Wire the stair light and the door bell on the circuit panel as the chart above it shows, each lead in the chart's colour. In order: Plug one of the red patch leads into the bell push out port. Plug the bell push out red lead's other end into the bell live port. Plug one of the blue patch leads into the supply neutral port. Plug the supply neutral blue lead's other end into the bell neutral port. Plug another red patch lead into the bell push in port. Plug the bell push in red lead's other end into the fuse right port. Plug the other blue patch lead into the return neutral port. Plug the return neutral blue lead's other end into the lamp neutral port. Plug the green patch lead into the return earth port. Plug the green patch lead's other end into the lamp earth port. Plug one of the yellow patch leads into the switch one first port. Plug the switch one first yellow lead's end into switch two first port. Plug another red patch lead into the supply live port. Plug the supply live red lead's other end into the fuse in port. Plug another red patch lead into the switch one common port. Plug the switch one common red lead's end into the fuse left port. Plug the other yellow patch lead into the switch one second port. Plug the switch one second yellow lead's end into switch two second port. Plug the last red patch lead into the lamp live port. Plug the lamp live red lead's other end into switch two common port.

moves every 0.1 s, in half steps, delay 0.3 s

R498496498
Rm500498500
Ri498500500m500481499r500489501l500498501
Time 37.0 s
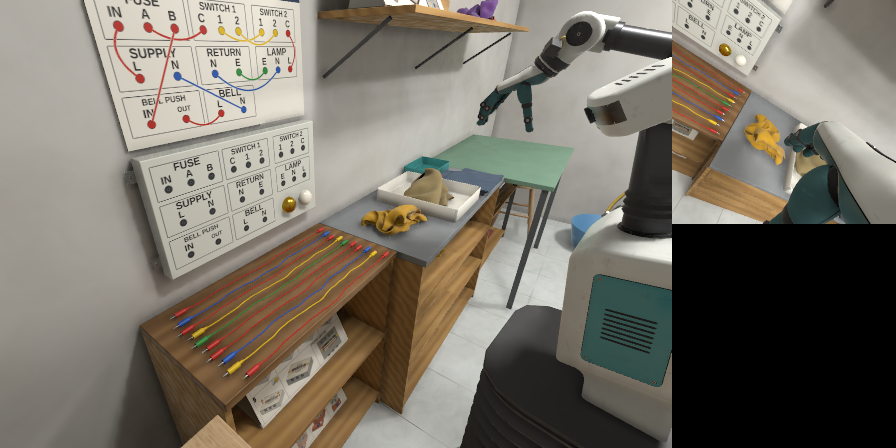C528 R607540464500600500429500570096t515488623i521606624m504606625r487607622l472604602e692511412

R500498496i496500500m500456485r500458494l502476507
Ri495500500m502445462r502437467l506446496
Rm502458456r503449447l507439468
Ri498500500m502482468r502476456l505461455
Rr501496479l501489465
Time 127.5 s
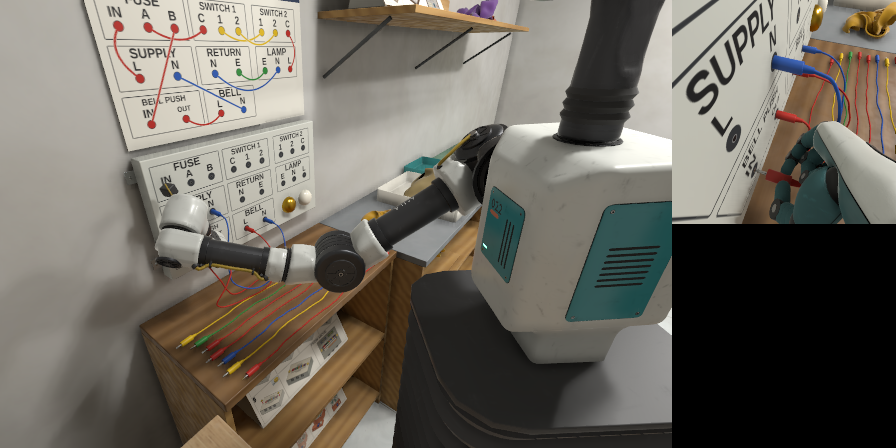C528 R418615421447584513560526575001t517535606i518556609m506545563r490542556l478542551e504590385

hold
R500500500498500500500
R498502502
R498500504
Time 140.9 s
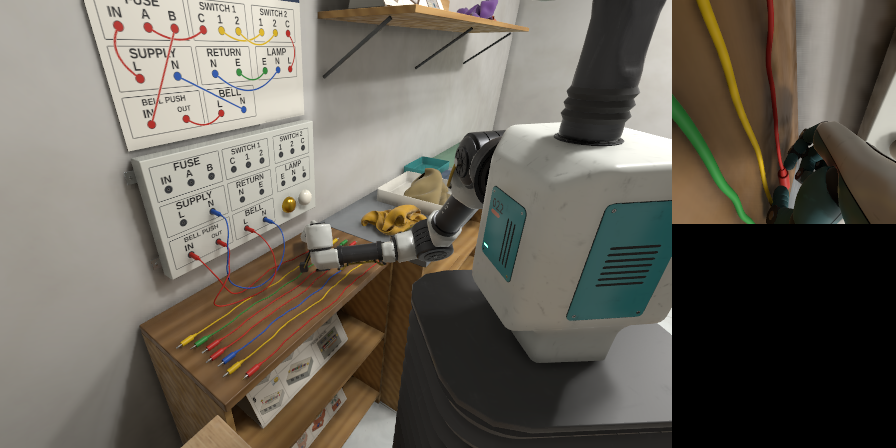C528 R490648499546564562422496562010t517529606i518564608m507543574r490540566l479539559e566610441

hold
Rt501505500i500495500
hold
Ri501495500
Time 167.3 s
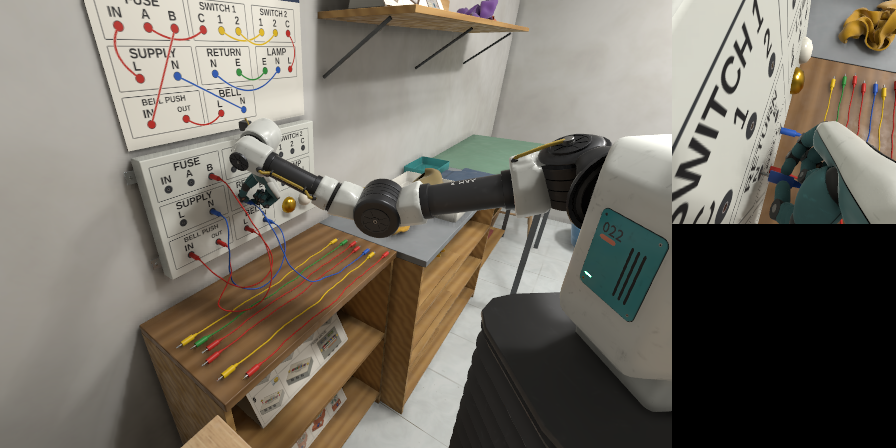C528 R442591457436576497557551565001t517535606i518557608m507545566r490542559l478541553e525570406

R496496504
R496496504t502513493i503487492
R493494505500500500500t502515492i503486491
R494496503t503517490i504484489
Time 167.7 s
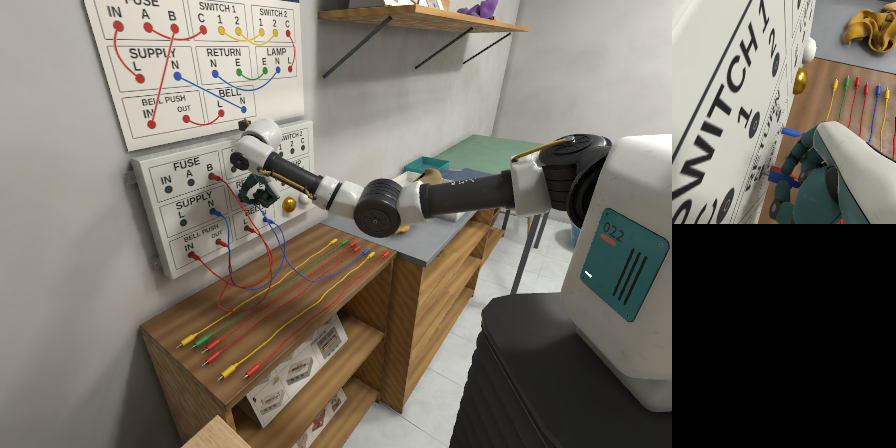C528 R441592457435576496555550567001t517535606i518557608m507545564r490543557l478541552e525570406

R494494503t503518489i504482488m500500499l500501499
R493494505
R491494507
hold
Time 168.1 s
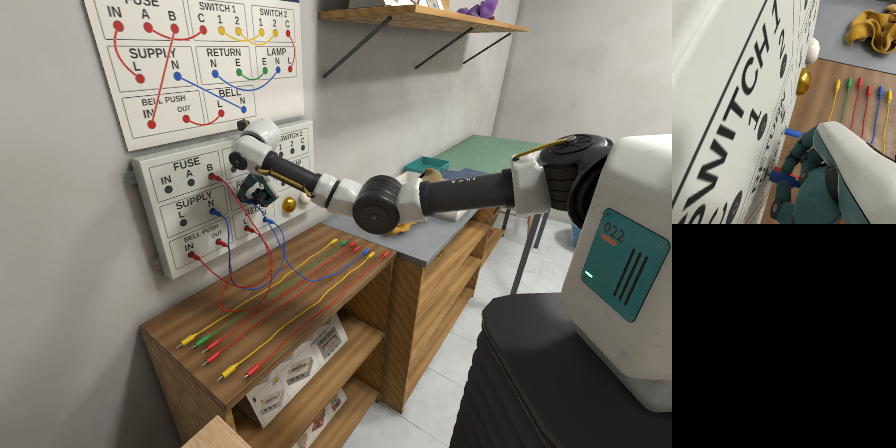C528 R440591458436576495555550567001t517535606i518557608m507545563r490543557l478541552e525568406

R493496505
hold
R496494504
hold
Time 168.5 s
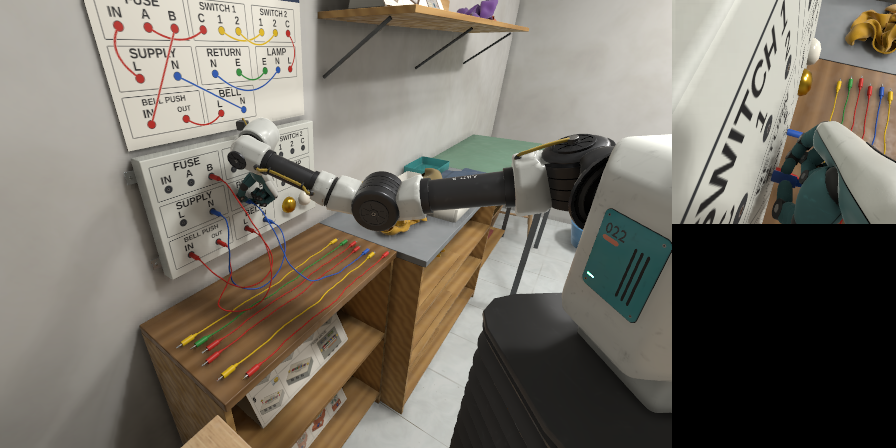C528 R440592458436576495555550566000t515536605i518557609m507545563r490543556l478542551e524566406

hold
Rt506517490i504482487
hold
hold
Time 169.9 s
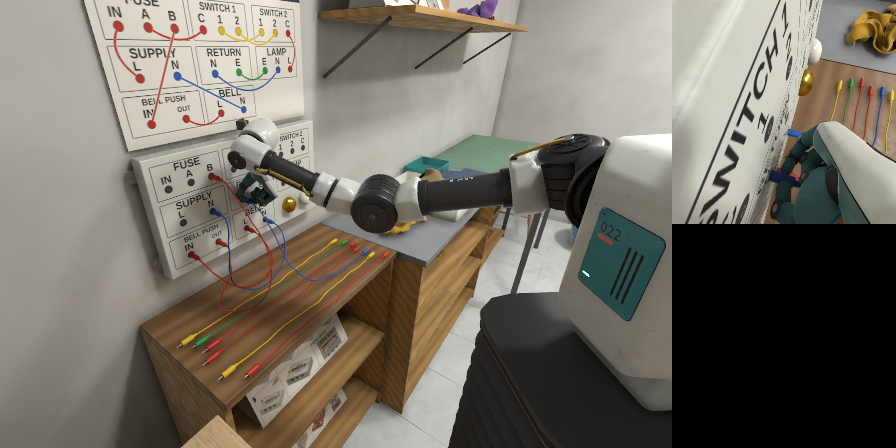C528 R440591458435576496555550567002t516534606i519558609m507545563r490543556l478542551e524568406

R516500488t501500500m500499506r500499504l501497503
Rm500500506r500499503l501498506
Rt501499501m499500506r500497504l501499504
Rm499500506r500498504
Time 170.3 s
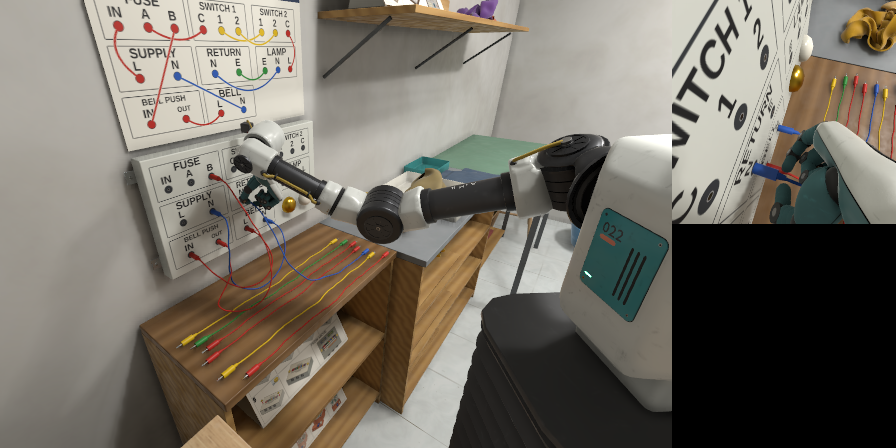C528 R444592455435576496555550567005t516533606i518561609m507544563r490543557l478542551e527575406

Rt501500500i500499500m500500502l500500502
R510488497t501497500i500502500m500500502r500500502
R523474497r500500502
R536464502502496498500t500498500m500500502l500500502
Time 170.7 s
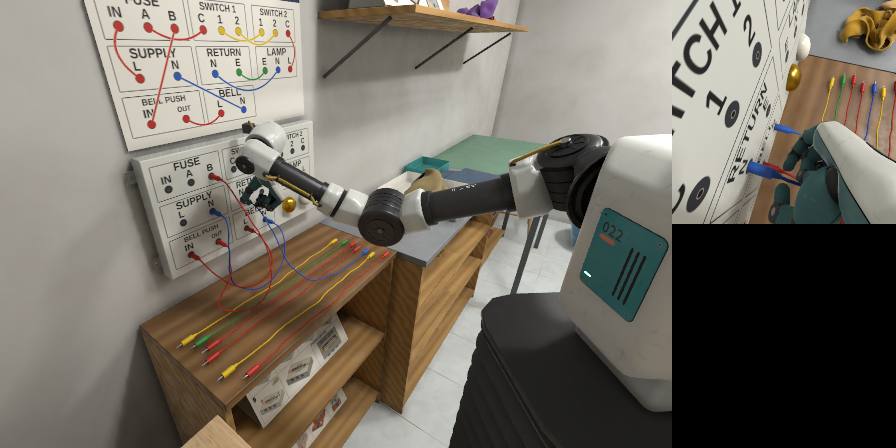C528 R444592454435576496555550567006t517532607i518563608m506543573r490539563l478540556e528576406

R549462514507488493500r500501501
R555474527514476486500r500501501
R557498533521466478500l501499501
R555518533523460475500
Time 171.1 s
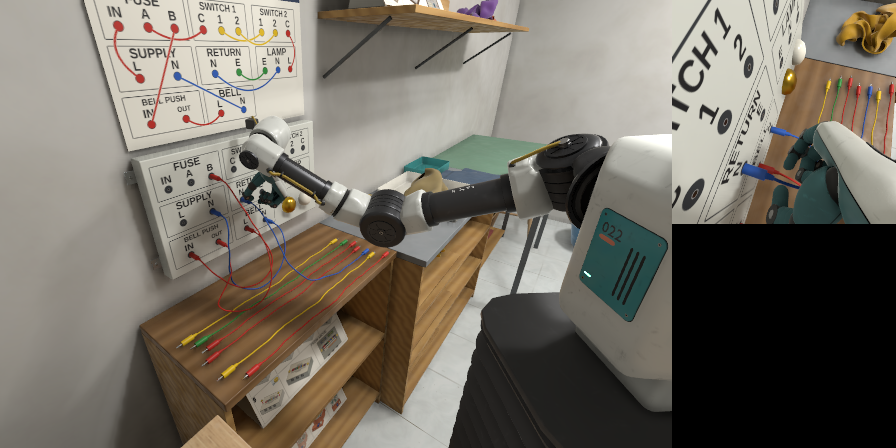C528 R448589454436576495554550567010t518530606i518565608m506543574r490539565l478540558e529577408

R555528529524458471500
R555530525524456469500
R558532521524456467500
R560534519522458466500
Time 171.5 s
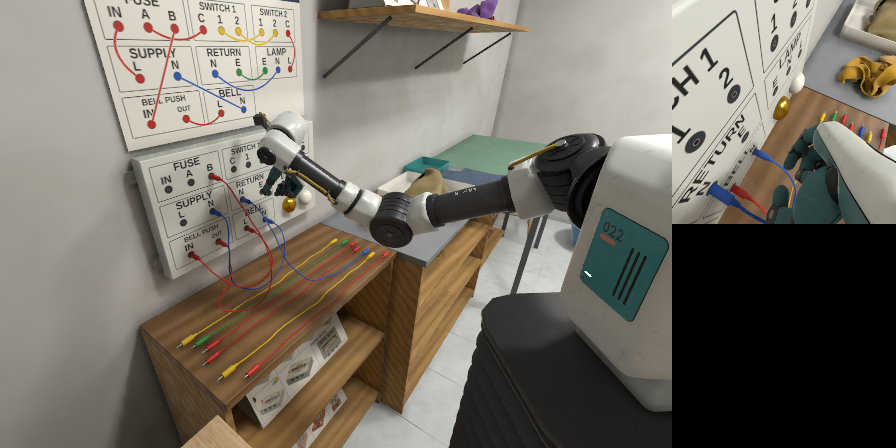C528 R459588460448585493544534583010t517530606i518565608m506543574r490540566l479539560e536582414

R563534515522458466500
R563534514522458466500
R563534512522458464500
R563534510520460464500
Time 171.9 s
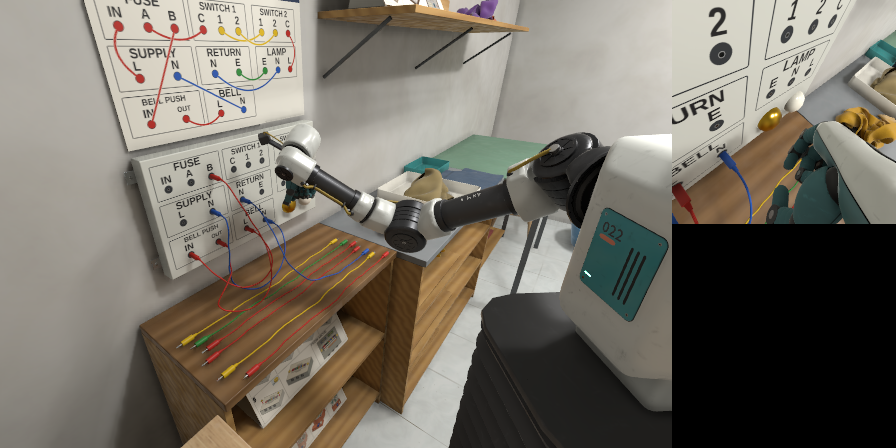C528 R471596465470595495521512597010t517530606i518565608m506543574r490540566l479539560e546589420

R563534510520460464500
R563536510520460464500
R564536508520460464500
R564536506521462462500
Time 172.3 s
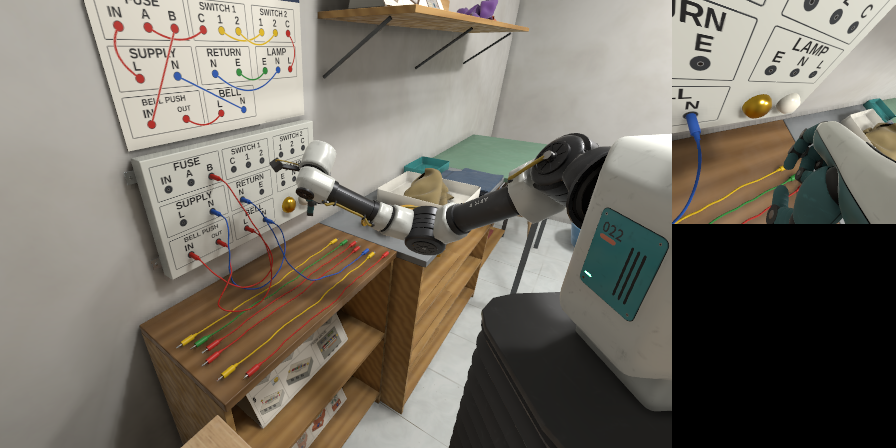C528 R484604468495600505493495600010t517530606i518565608m506543574r490540566l479539560e559595426

R564538506521462462500
R560540505521460462500
R560542505519460462500
R560546507519462462500
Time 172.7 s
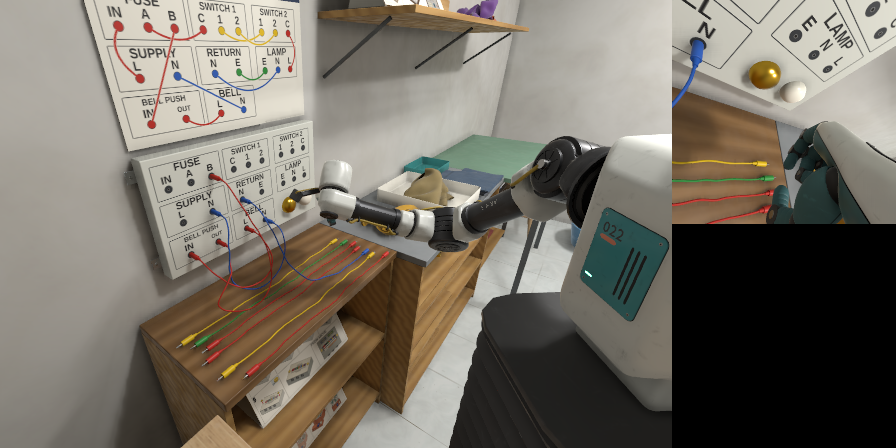C528 R498612471517596521463486592010t517530606i518565608m506543574r490540566l479539560e574598433

R560550507520462464500
R555558509518466466500
R549568510515470472500
R535570510508480481500
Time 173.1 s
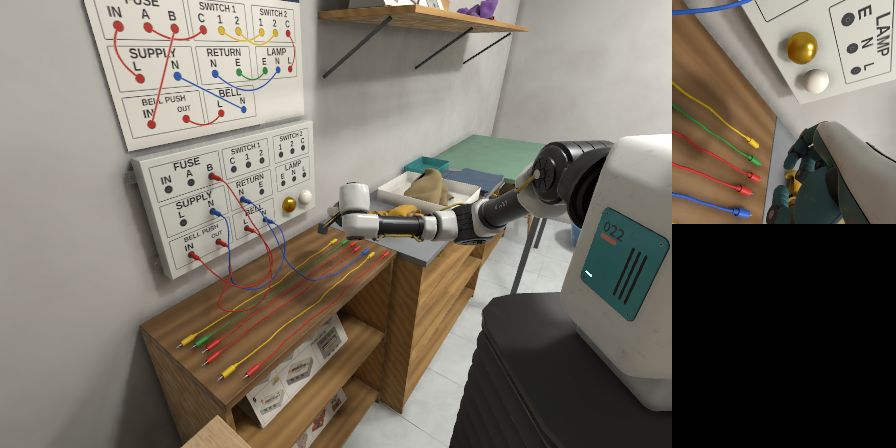C528 R511621473533585541436488576010t517530606i518565608m506543574r490540566l479539560e590597438

R521564511
R509546507
R502520502
hold
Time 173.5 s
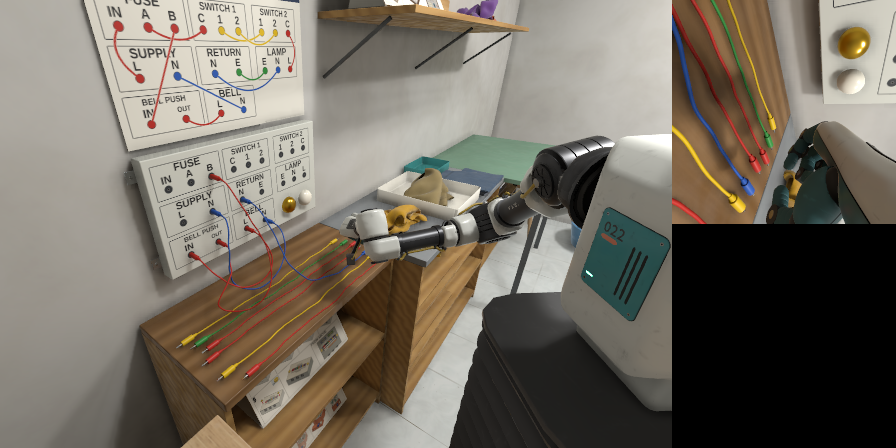C528 R521633476539573557420496560010t517530606i518565608m506543574r490540566l479539560e602597438

R498496498
hold
hold
hold
hold
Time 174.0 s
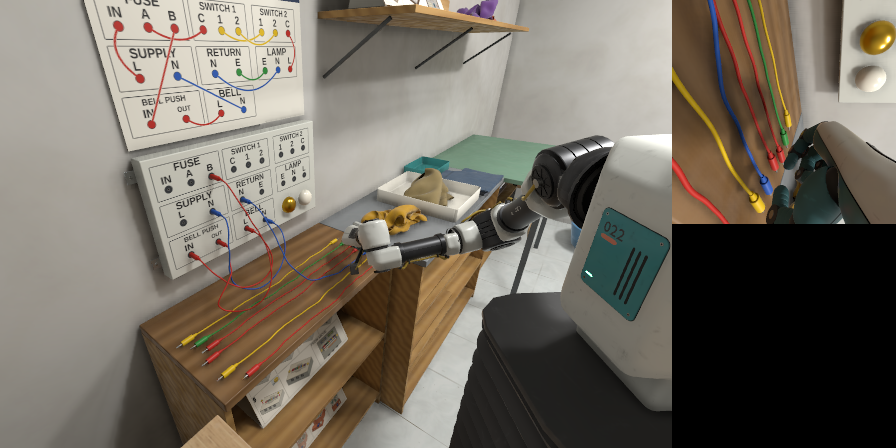C528 R522640477539572557420496559010t517530606i518565608m506543574r490540566l479539560e603599436

R498496500
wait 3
R500512500509502495500
R502528502515504490500
R507538509513504489500
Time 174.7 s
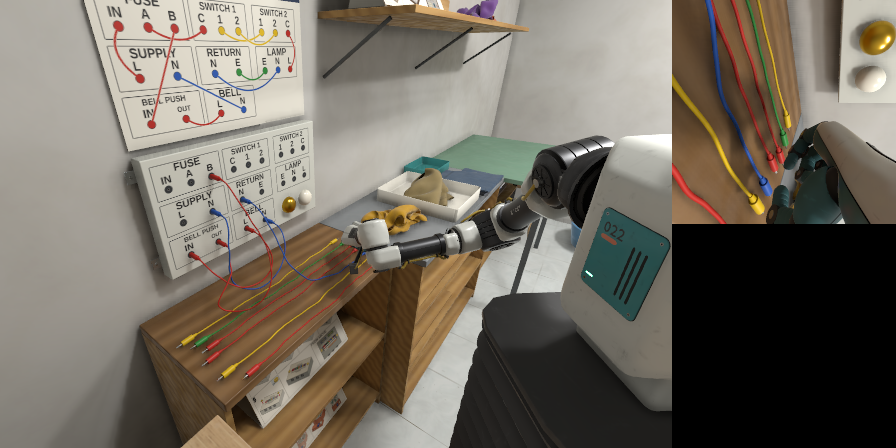C528 R522640478539572557420496559010t517530606i518565608m506543574r490540566l479539560e603599436

R514532520509502493500
R523520529
R528506534
R527500529
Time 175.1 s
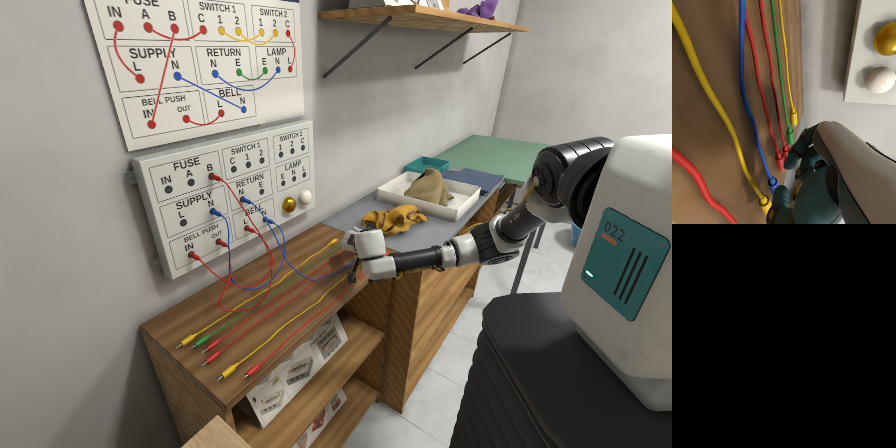C528 R522644479544566561421496561010t517530606i518565608m506543574r490540566l479539560e600606429

R521500523t501499501
R509502509
R498502496
R495504491t502499501
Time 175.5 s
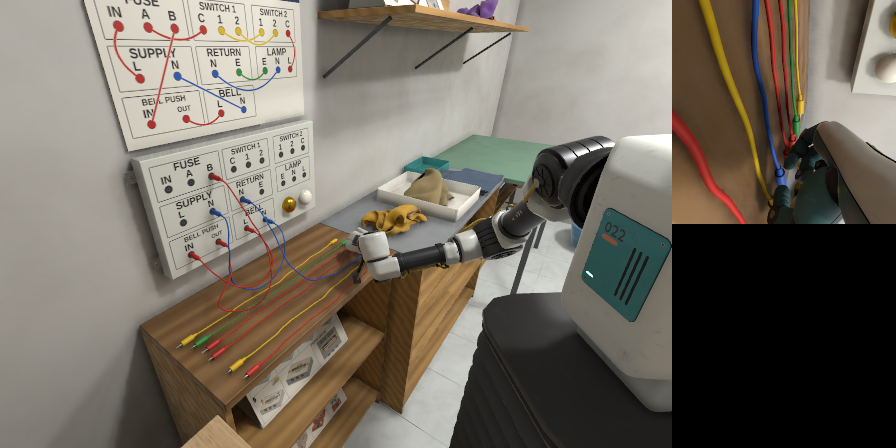C528 R527647485545564562421496561009t517530606i518565608m506543574r490540566l479539560e604602432

R497504494
Rt502499501
R502502496
hold
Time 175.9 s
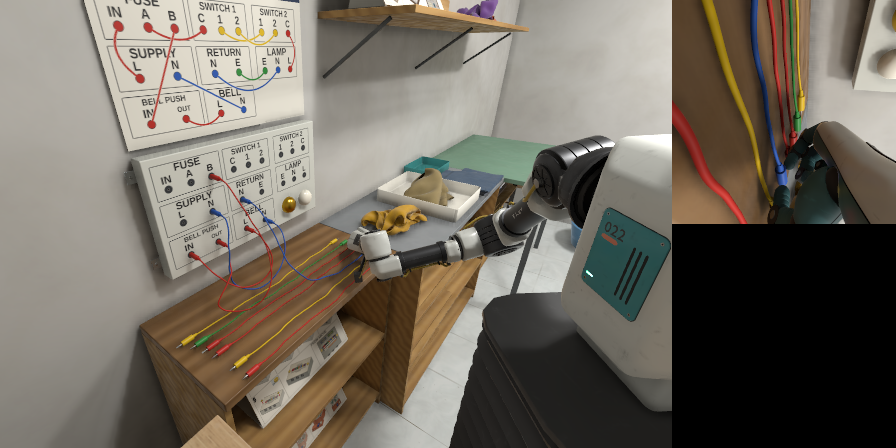C528 R527647486545564562421496561009t516530606i518565608m506543574r490540566l479539560e604602433

hold
Rt503498502
hold
hold
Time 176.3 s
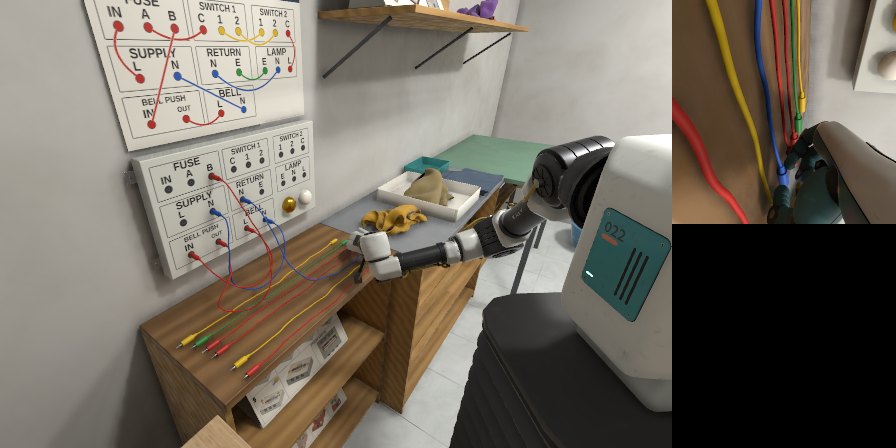C528 R527648485545564562421496561009t517530606i518565608m506543574r490540566l479539560e604603432

Rt503497501
hold
hold
hold
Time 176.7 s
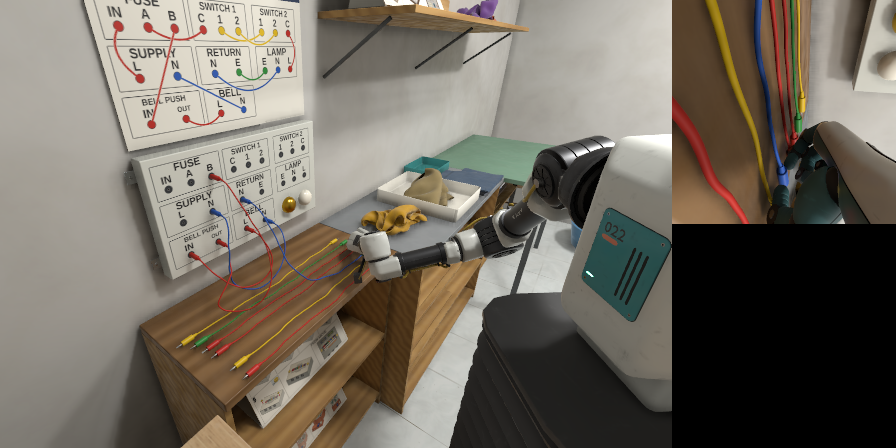C528 R527647485545564562421496561009t517530606i518565608m506543574r490540566l479539560e604603432

hold
Rt501499501
hold
Rt500499501i500499500
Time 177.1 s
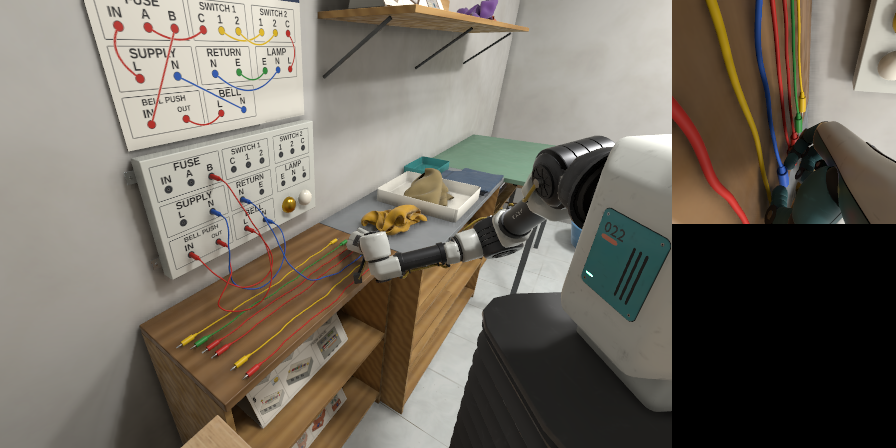C528 R527648485545565562421496561011t519529606i518565608m506543574r490540566l479539560e604603432

Rt499504500i500495500
Rt499505500
Ri501495500
Ri501495500
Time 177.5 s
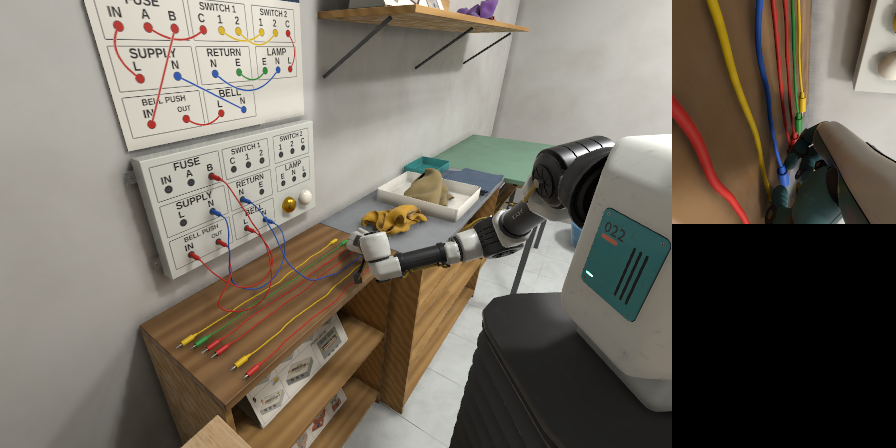C528 R527648485545564562421496561010t518529606i518565608m506543574r490540566l479539560e604603432

Rt501502500i501495500
Rt501497500i500499500
Rt501501499i500497498m500500499r500500499l500500499
Rt501505498i501494497m500500497r500500497l500500498
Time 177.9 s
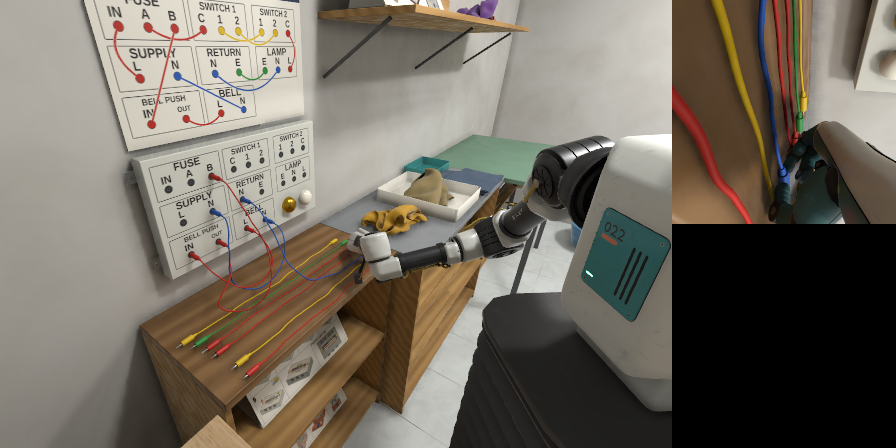C528 R528648485545565562421496561003t517533607i518559608m506543574r490540566l479539560e604603432

Rt501507497i501493496l501500497
Ri501494497m500500497r500500497
R498486498t501506497i501493497m500500497r500500497l501501497
R498468498t501504498i501495498m500500497r500500497
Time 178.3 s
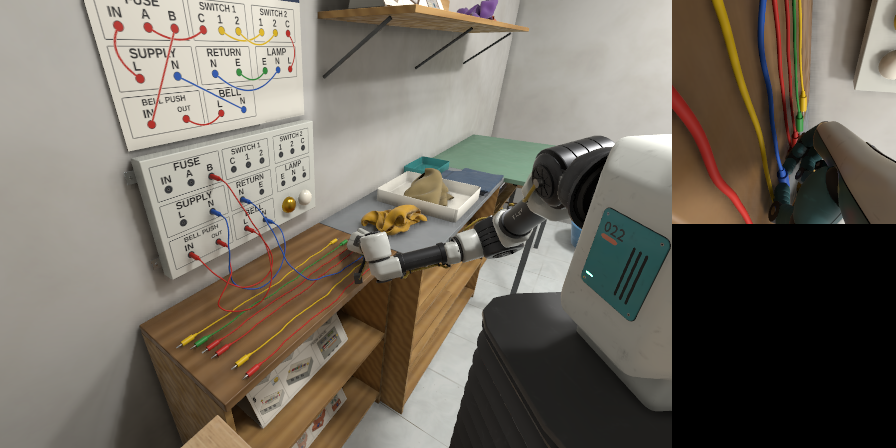C528 R528648485545565562421496561002t517533606i519557608m506544572r490540564l479539558e604603432

R496444500502498498500m500500497r500500497l500500498
R494424497500494496500t501503499i501496498m500500497l500500498
R480412496499484488500t500503499r499501498l500501499
R461408491501470478500
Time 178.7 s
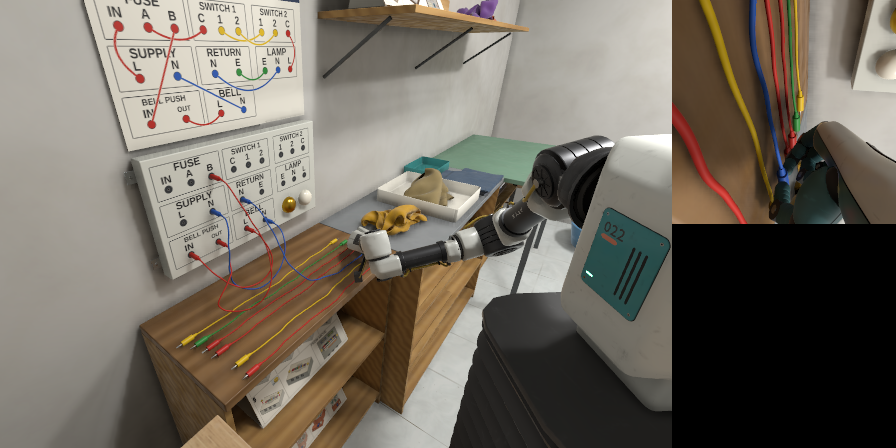C528 R527644485545565562421496561002t517534606i518557608m506544569r490540561l479540555e604599436

R445414489502460470500t500504498i501495498m500501499l500501499
R441424489502456466500t500503498i500496498r500501500
R439432491502454466500
R441440491502452466500
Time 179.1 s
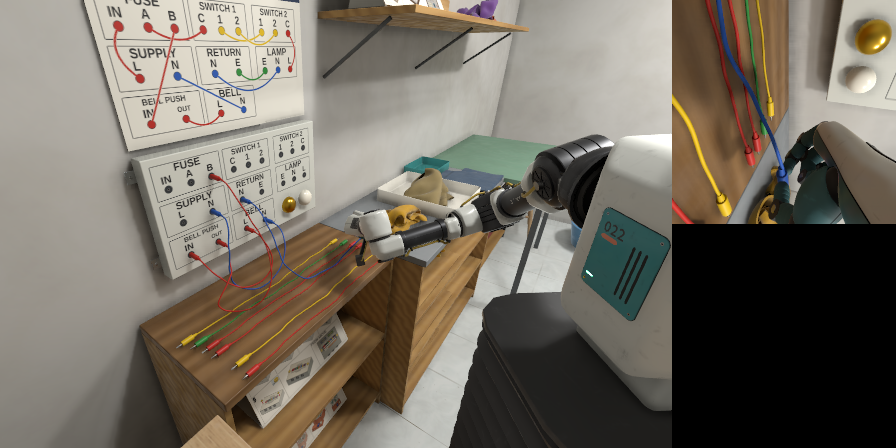C528 R522627485541560569413505548002t518534607i519557608m507544566r490541559l479540554e602586446

R443444491502452466500t500504498i501495497r500501499
R442446493500452468500t500505498i501494497m500500499r500501498
R444448493500452470500m500500498l500501499
R448450496502452470500t500506497i501493496r500501498
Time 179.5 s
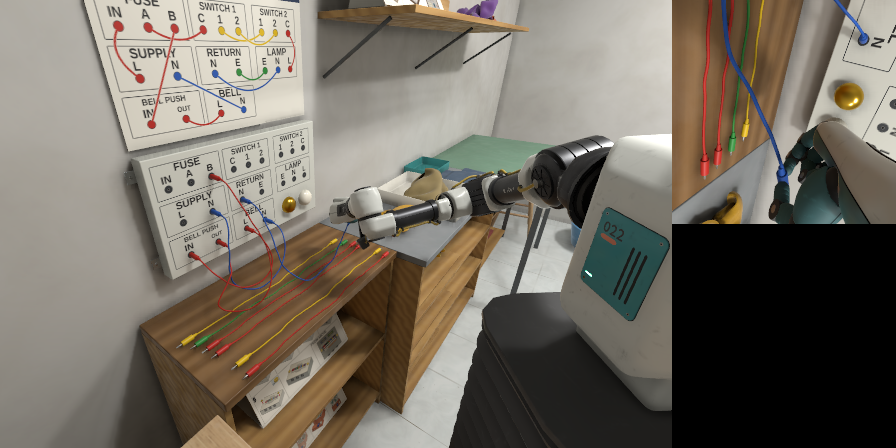C528 R511616484532551580406524523002t518534606i518557608m507545566r490542559l479541553e597581449

R450450496502450470500t501507497l500501499
R454450499502450470500m500500499
R456450501501450472500l500500499
R459452505501450474500
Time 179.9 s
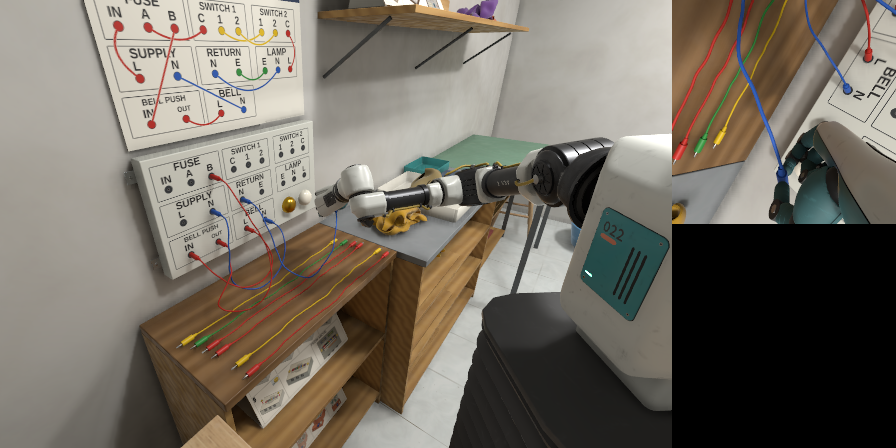C528 R498604484512545589413547488002t517534607i518557608m507545564r490543557l478542552e590575452

R462454512501448474500
R466454518501448476500
R464462532502454480500
R458474547502464486500
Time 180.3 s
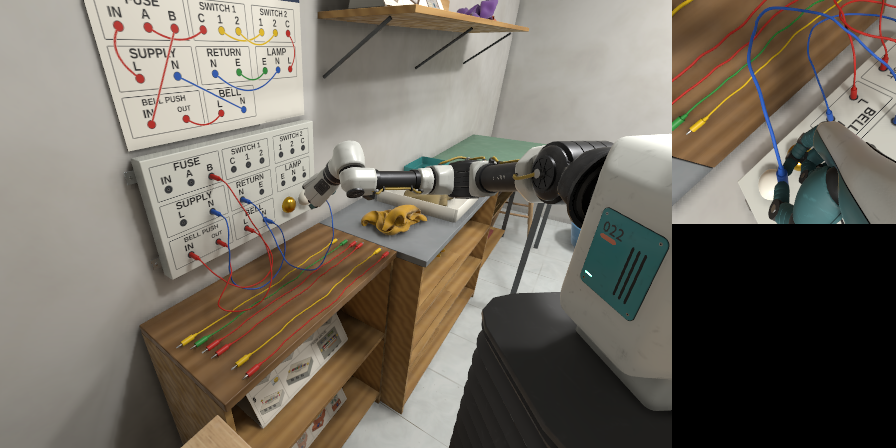C528 R488595485489544589433563461002t518534607i518557608m507545563r490543556l478542551e585570453

R458492547501478492500t500505497i501494497
R461502538500490498500
R473504523
R489500509t500506497i501493496
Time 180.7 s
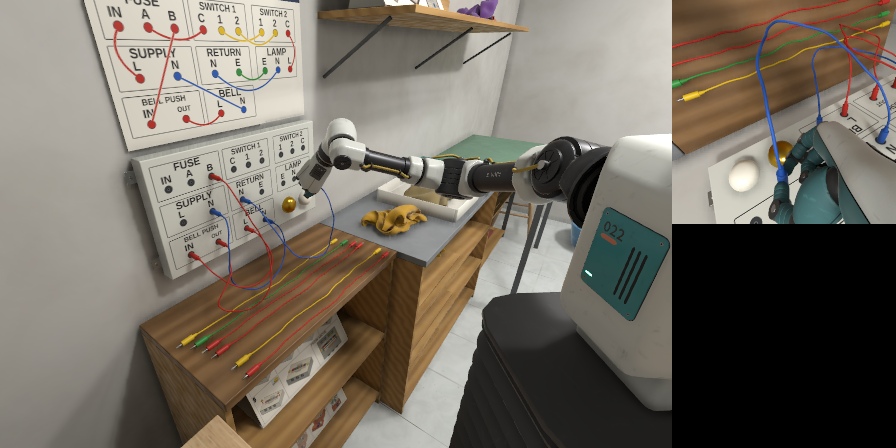C528 R481589491471546584454570446002t518534607i518557608m507545563r490543556l478542551e577573450

hold
Rt500504498i501495497
Rt500503498i501496498m500500501r500500501l501500501
Rm500500502r500499502l501499502
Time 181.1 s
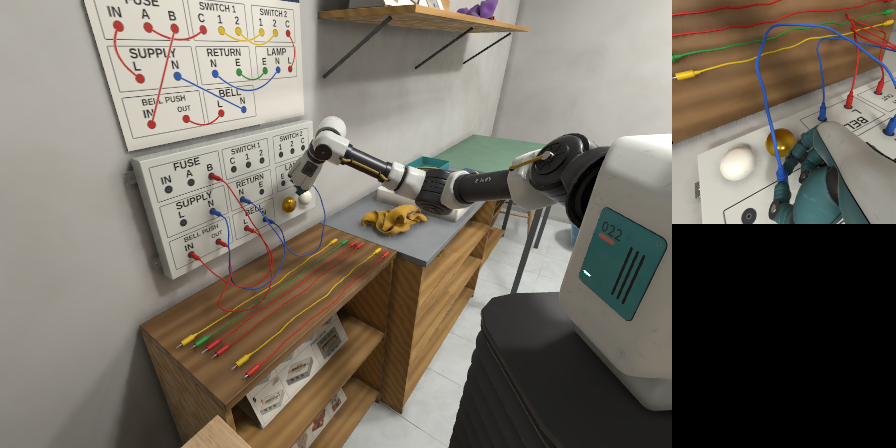C528 R474590497467547582457570443002t518534607i518557608m507545563r490543556l478542551e566578444

Rm500500503
Rr500499502l500499502
R504496496
hold
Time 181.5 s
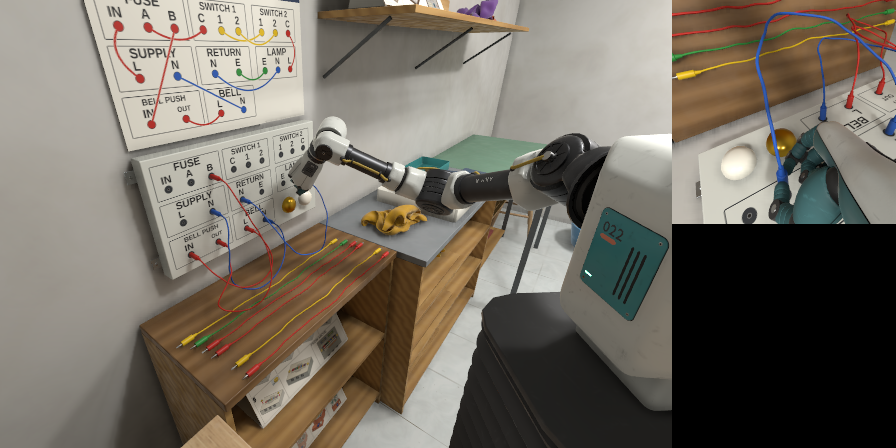C528 R475590497467546582457570444002t518534606i519557608m507545564r490543557l478541552e567578444

hold
hold
hold
hold
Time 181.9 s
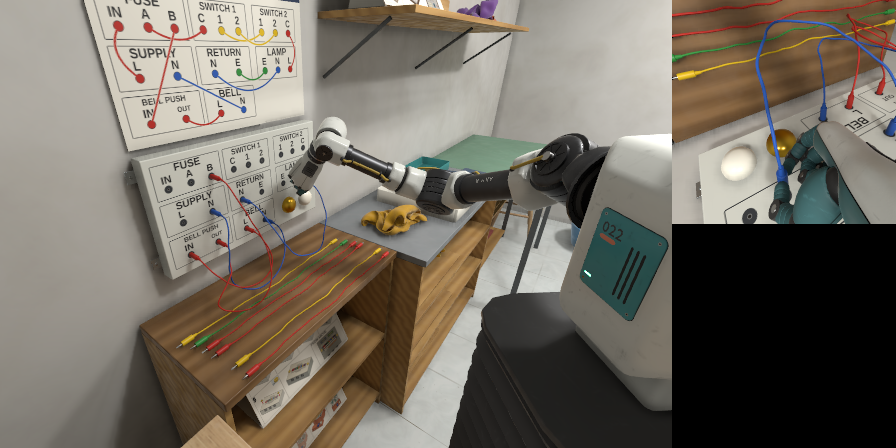C528 R475590497468546583457570444002t518534606i519557608m507545566r490542559l478540554e567578445

hold
hold
hold
R498498502498498498500
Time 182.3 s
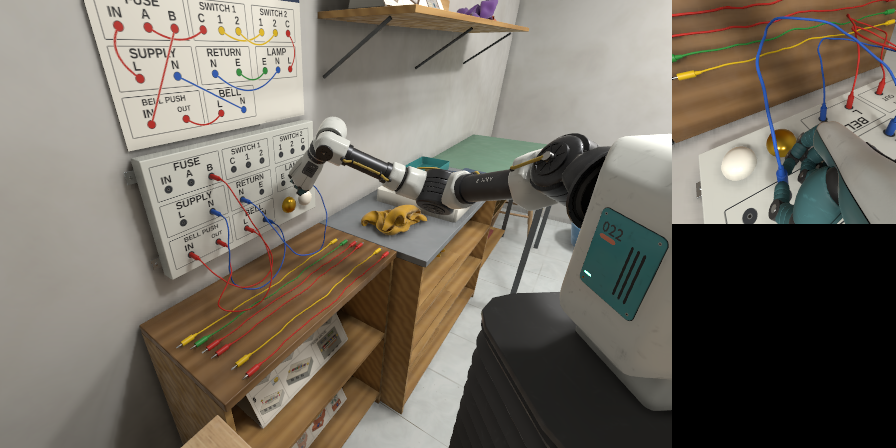C528 R475590497468546583457570444002t518534606i519557608m507545566r490542559l478540554e567578445

R491498507496496496500t501504498i501495497r500500499
R491498507m500500499l501501499
R494496503t500504498r499501498
R496496502m500500498
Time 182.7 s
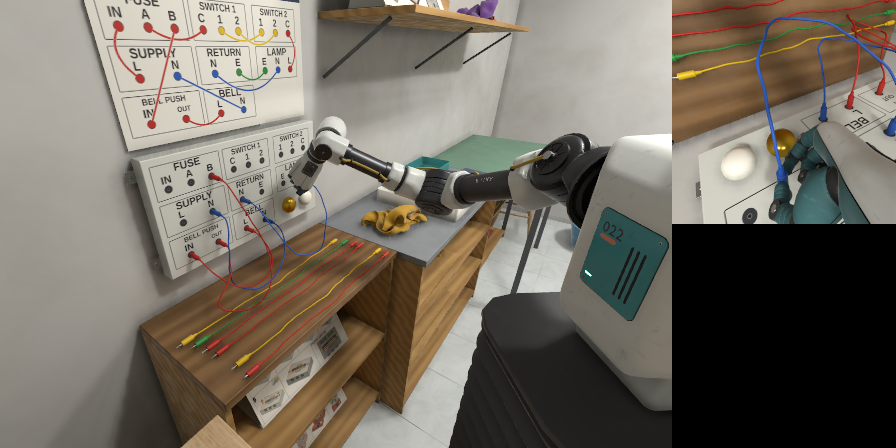C528 R474591497467547582458570443002t518534606i519557608m507545566r490542559l478540554e566578444

R496496502
R496496502
R496496502
R496494504
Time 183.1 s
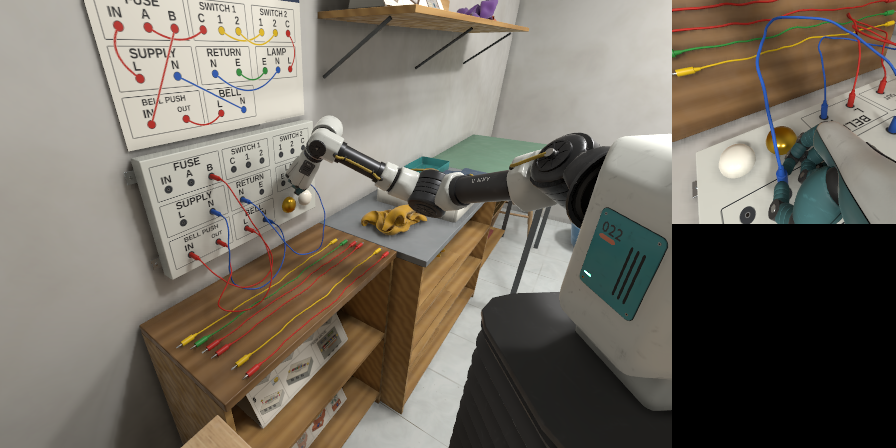C528 R472591499467548581459570442002t518534606i519557608m507545564r490543558l479541553e562578442

R498496502
hold
R500498500t500505497i501494497r500500499l500500499
Rt500506497i501493497m500500499
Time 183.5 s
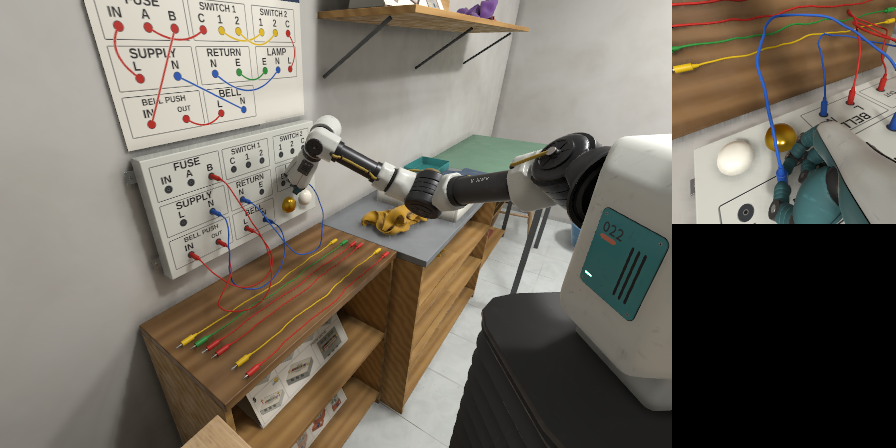C528 R471591499467548581459570442002t518534606i519557608m507545564r490543557l479541553e559578440

Rt500507497i501492496l500500499
R500496498t500508496r500501499
R500496500498498498500t501513493i502487492
R498494502497500494500t502518489i504483488
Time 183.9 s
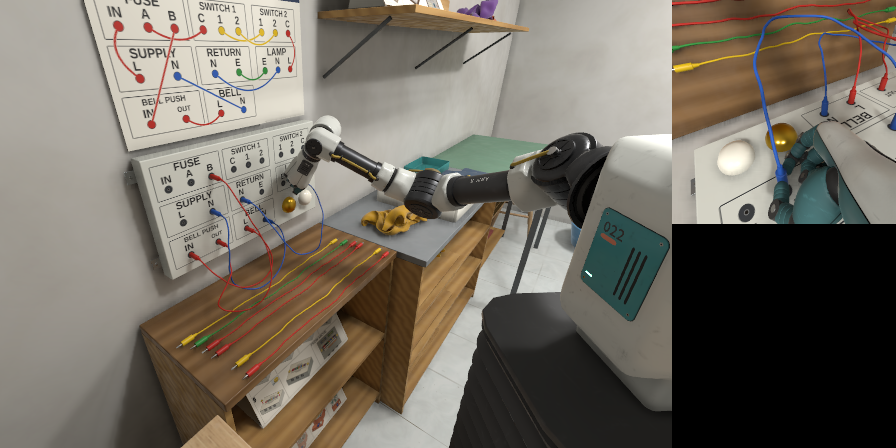C528 R471591500467548581459570442002t518534606i519557608m507545563r490542557l478541552e559578440

R496494502495500493500
R494496501t502519489i502482488
R493496505
R493498505
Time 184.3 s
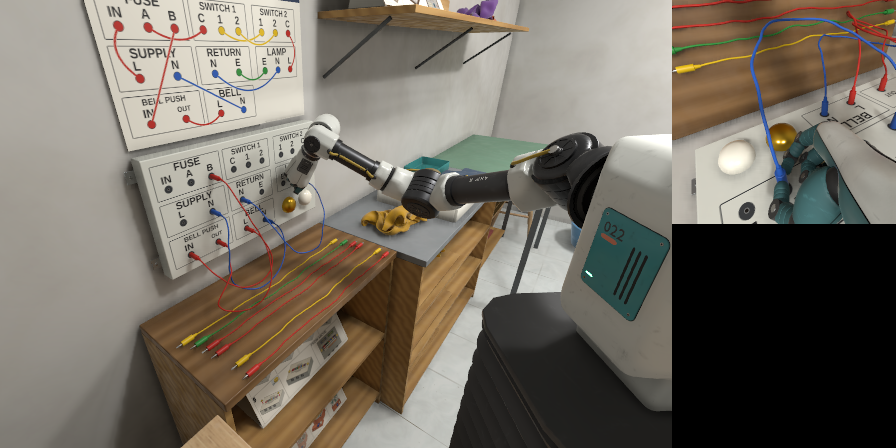C528 R471591500468550580461570441002t518534606i520556608m507545563r490543556l478541551e557577440

R494496503
R491498505
R491498507
hold
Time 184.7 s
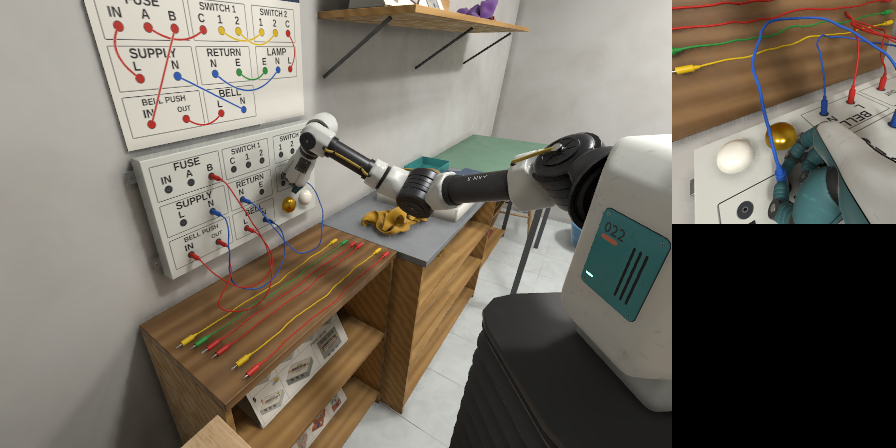C528 R470591500469552580462570440002t518534607i519556608m507545563r490543556l478541551e553576438

hold
hold
hold
hold
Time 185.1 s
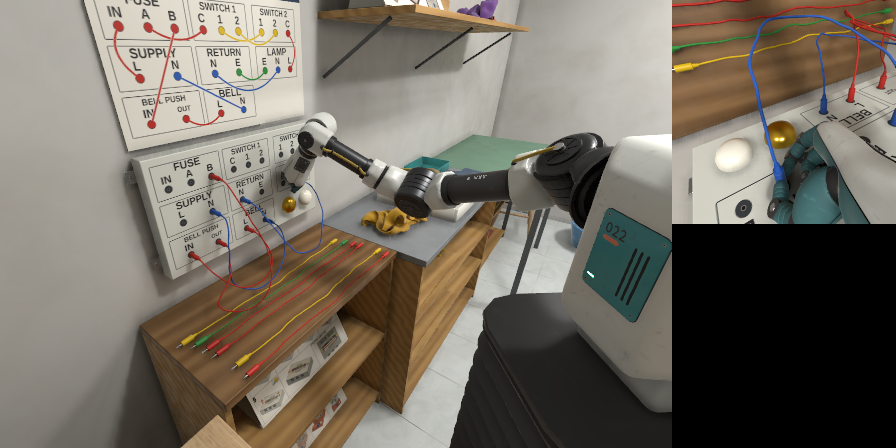C528 R469590501469552580462570440001t519534606i519556608m507545563r490543556l478541551e552575437

R502496498t500510495i501490494
R507494495t500500501i500499500
R507492495t500498500i500502500
R507494493t500496500i500504500
R515496490
R524498485t500499500
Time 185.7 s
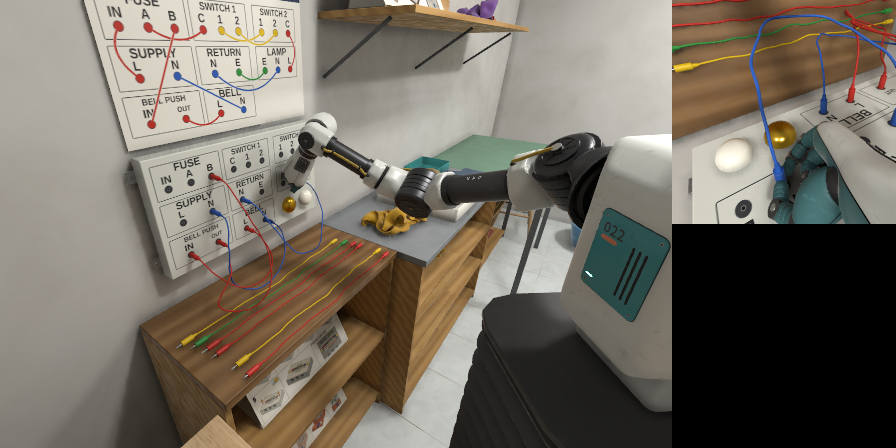C528 R470590501468551580462570440002t519534607i518556608m507545563r490543556l478541551e553575438

R530500483t500501500i500503500m500499505r500498503l500499501
R528502483t499501500m500500506r500499503l501498506
R518500488m500500506r500498507
Rm500500506r500500504l500499503
